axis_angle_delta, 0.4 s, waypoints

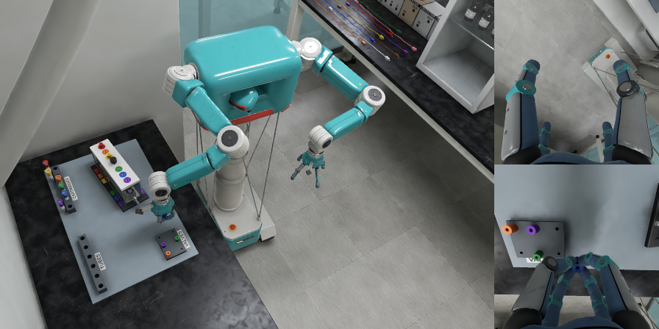R 329 -455 86, 0 0 -100, -78 63 0, 10, tips 0 -10 123, 12 0 122, 0 13 123, -11 0 123. L 394 138 152, 0 0 -100, 0 -100 0, 126, tips 0 73 123, 73 0 123, 0 -73 123, -73 0 123. Base. Camera 1141 -642 1483, -52 33 -79, 44 89 9

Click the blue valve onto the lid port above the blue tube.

right position: -7.4 -3.2 5.0; rotation: -0.08 0.11 -0.99 1.4; gripper: 0.0; thumb: 0.0 1.1 -0.6; index: -1.3 0.0 -0.7; middle: 0.0 -1.5 -0.8; ring: 1.5 0.0 -0.8
left position: 0.0 -0.1 -0.1
base: 0.0 0.0 0.0
